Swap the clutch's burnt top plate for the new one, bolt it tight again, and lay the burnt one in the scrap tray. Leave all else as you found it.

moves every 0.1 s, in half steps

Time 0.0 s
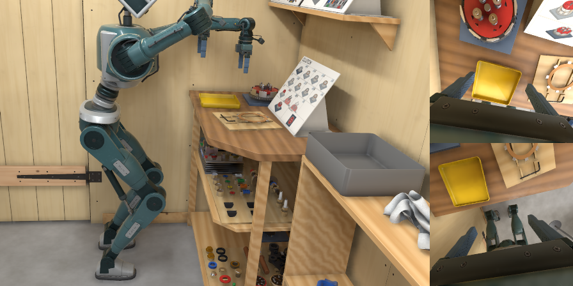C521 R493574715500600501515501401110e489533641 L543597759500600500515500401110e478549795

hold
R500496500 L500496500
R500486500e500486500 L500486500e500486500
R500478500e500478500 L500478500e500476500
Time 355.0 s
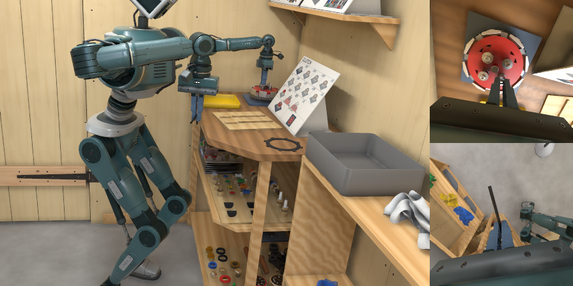C521 R494595542500600500402500518004e424553522 L572616777500600500518500402008e499572774

E385500
E417500
hold
hold
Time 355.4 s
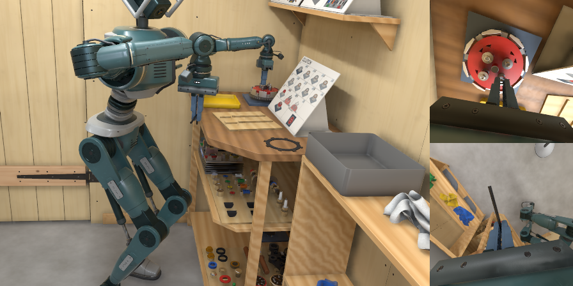C521 R494595542500600500402500518004e424553522 L572616777500600500518500402008e499572774

hold
hold
hold
hold
hold
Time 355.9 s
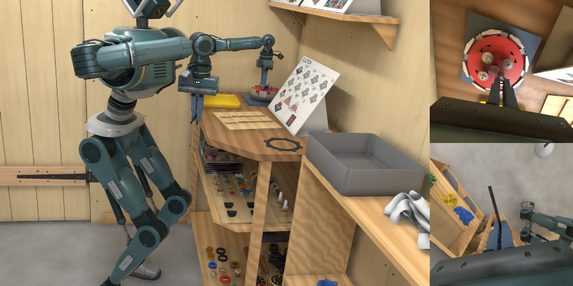C521 R494595542500600500402500518004e424553522 L572616777500600500518500402008e498572774

L503500500500500500514
L503498500
hold
L500494500
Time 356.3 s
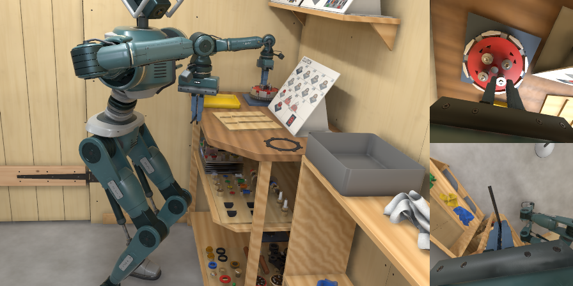C521 R494595542500600500402500518004e424553522 L573615777500600500518500402022e499573774

L500484500
L498474497500494500500
L488468487500474500500
L477466472500448500500
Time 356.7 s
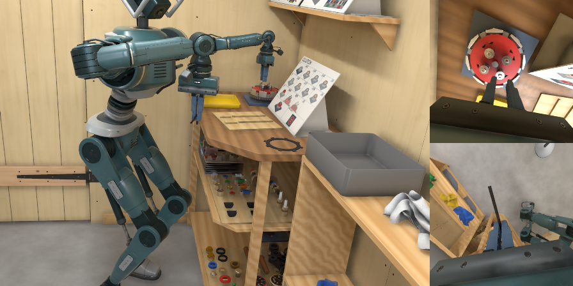C521 R494595542500600500402500518004e424553522 L571610775500600500531500405022e499572774

L468474459500424500500
L462482451500410500500
L458486449500404500500
L457486447498402501500
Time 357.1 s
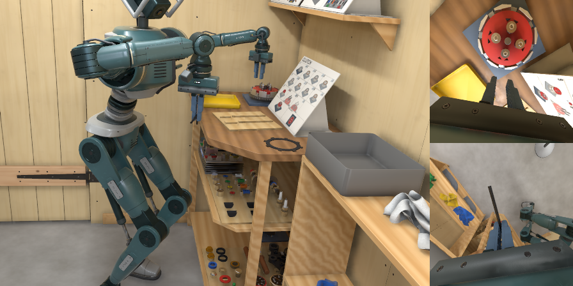C521 R494595542500600500402500518004e424553522 L563606764501600501582500443022e492569778

L459486446498400501500
L459486446498400501500
L459486446498402501500
L458484449498402501500
